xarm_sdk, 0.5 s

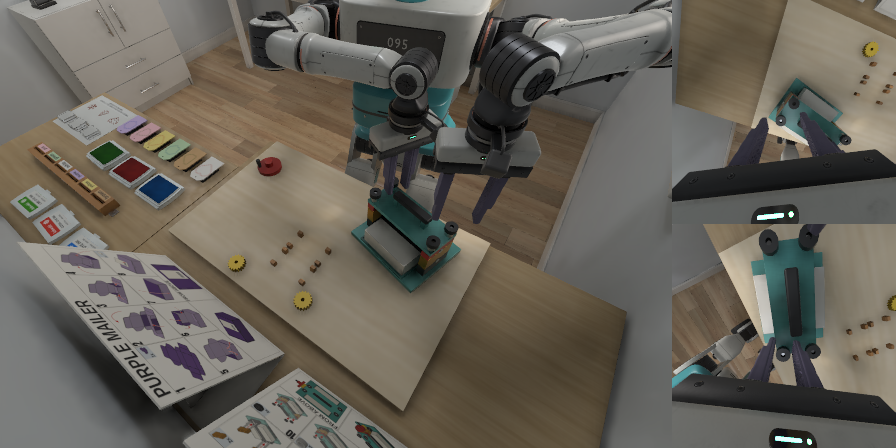R 391 100 160, -1 0 -100, 74 -67 -1, 31. L 486 235 234, 0 0 -100, 28 -96 0, 60. Base. Camera 877 203 681, -52 -29 -81, -42 91 -5
right.set_servo_cartesian([391.0, 99.9, 159.7, -179.7, 0.4, 47.8])
right.set_gripper_position(205)
left.set_servo_cartesian([486.1, 235.2, 233.8, 180.0, 0.0, 16.5])
left.set_gripper_position(396)
base.move(0.0, 0.0, 0.0)

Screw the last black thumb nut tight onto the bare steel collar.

right.set_servo_cartesian([381.1, 79.2, 159.7, -179.9, 0.0, 47.7])
left.set_servo_cartesian([485.4, 235.0, 234.5, 180.0, 0.0, 16.6])
base.move(0.2, 0.0, 0.0)
